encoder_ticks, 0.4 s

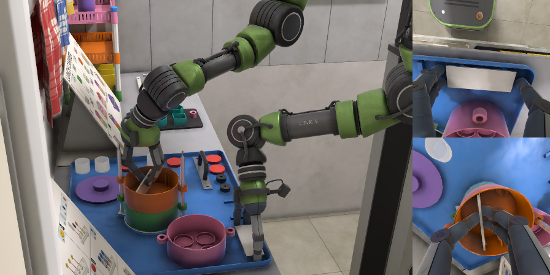R joints -29 23 59 -32 -63 -116, 579 10 107, -7 4 -100, -91 41 8, 0, tips 0 -9 145, 12 7 146, -12 7 146. L joints -24 -7 81 -36 -92 -61, 366 166 21, 1 0 -100, 0 100 0, 118, tips 0 68 146, 12 -68 147, -12 -67 146. Torso joints 811. Base. Camera 660 1103 761, -18 -87 -45, -98 19 2
1715,2310,2715,1687,1336,729,0,0,-9,145,12,7,146,-12,7,146,1774,1967,2968,1637,1004,1353,118,0,68,146,12,-68,147,-12,-67,146,811,0,0,2048

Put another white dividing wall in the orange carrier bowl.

1715,2310,2713,1687,1336,730,6,0,-13,145,12,11,147,-12,11,147,1774,1967,2968,1637,1004,1353,105,0,62,146,12,-60,147,-12,-59,146,811,0,0,2048
